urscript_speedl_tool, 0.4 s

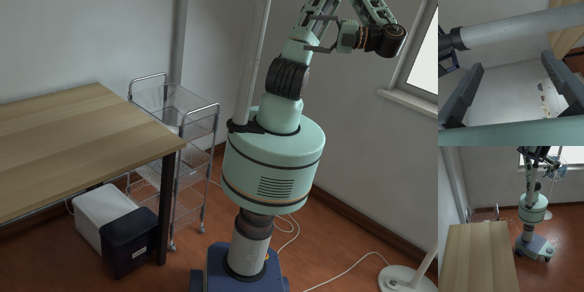R 316 331 1198, -99 7 12, 7 100 1, 80. Camera 1636, 7 53 84, 99 -13 0

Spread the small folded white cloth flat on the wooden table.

speedl(in_tool([0.006, -0.003, 0.050, -0.15, 0.35, 0.20]), a=5)
rq_move(0)
